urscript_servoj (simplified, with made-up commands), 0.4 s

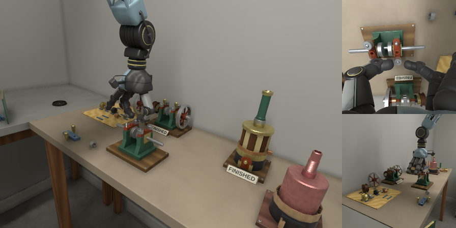R joints 15 29 4 119 -4 32 -81, 607 -116 979, 0 0 -100, 30 95 0, 22, tips 0 -24 158, 30 124 157, 0 21 161, -30 125 156. Torso joints 567. Base. Camera 68 -464 1253, 87 35 -36, 40 -91 9
servoj([0.2699, 0.5049, 0.0745, 2.0795, -0.0701, 0.5603, -1.4099])
rq_move(218)
set_thumb([0.000, -0.024, 0.158])
set_index([0.030, 0.124, 0.157])
set_middle([0.000, 0.021, 0.161])
set_ring([-0.030, 0.125, 0.156])
set_torso([0.567])
set_base([0.000, 0.000, 0.0000])

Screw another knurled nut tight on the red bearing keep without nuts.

servoj([0.4412, 0.5180, 0.2785, 2.0855, -0.2624, 0.5691, -2.0799])
set_thumb([0.000, -0.025, 0.158])
set_index([0.030, 0.125, 0.157])
set_base([0.000, 0.000, 0.0003])
